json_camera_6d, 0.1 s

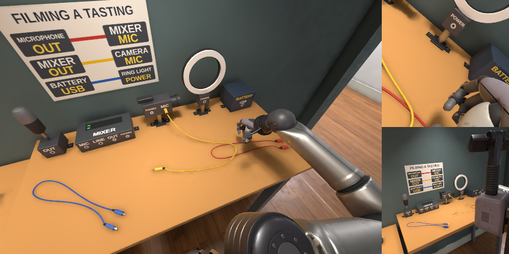R 197 40 631, -14 70 70, -18 -71 68, 12, tips 15 22 91, 15 57 91, 6 36 62, -9 34 55. Base. Head -38 46. Camera 550, 0 -70 -72
{"arm": {"position": [0.197, 0.040, 0.631], "rotation": [-0.974, 0.030, -0.223, -0.178, -0.709, 0.682], "gripper": 0.012, "thumb": [0.015, 0.022, 0.091], "index": [0.015, 0.057, 0.091], "middle": [0.006, 0.036, 0.062], "ring": [-0.009, 0.034, 0.055]}, "base": [0.000, 0.000, 0.000], "head": [-0.669, 0.800]}

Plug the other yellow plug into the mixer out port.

{"arm": {"position": [0.197, 0.040, 0.631], "rotation": [-0.974, 0.030, -0.223, -0.178, -0.709, 0.683], "gripper": 0.013, "thumb": [0.015, 0.022, 0.091], "index": [0.015, 0.057, 0.091], "middle": [0.006, 0.036, 0.062], "ring": [-0.009, 0.034, 0.055]}, "base": [0.017, 0.051, 0.000], "head": [-0.667, 0.799]}
